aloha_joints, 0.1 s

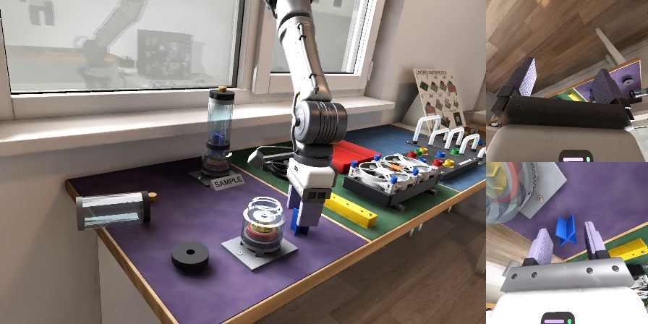R joints -21 -8 -13 67 -16 -49 94, 149 -91 47, 0 0 -100, -96 -26 0, 54. L joints 20 -5 -4 72 -3 -92 6, 522 164 284, 0 0 -100, 0 -100 0, 94. Torso joints 717. Base. Camera 752 -178 360, -93 -6 -36, -10 99 10
[0.349, -0.090, -0.075, 1.259, -0.060, -1.614, 0.099, 1.00, -0.359, -0.141, -0.220, 1.163, -0.276, -0.858, 1.647, 0.57, 0.717, 0.000, 0.000, 0.000]

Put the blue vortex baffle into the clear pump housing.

[0.350, -0.090, -0.075, 1.258, -0.059, -1.614, 0.099, 1.00, -0.341, -0.142, -0.216, 1.122, -0.278, -0.834, 1.652, 0.57, 0.717, 0.000, 0.000, 0.000]
